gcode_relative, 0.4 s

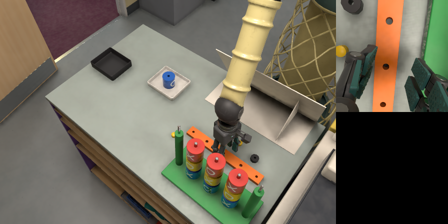R 870 -154 64, 5 11 -99, 93 -37 1, 54. Camera 1402 -37 1045, -48 -32 -82, -52 85 -3

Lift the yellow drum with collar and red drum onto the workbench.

G91 G1 X31.3 Y14.4 Z37.5 A17.8 B-8.2 C-34.7 S62.8
